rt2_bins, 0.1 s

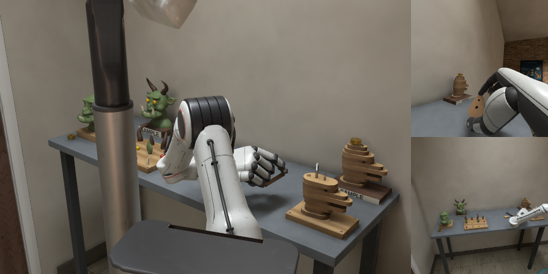R 667 69 937, 50 -65 -57, -19 -73 66, 46, tips 22 19 177, 21 110 178, 9 63 91, -15 60 82, -31 59 74. Base. Camera -558 -133 1513, 89 30 -35, 31 -95 -1

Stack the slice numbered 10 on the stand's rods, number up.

0 126 130 130 113 141 137 198 128 128 128 128 128 128 128 128 128 128 128 128 128 128 128 128 128 128
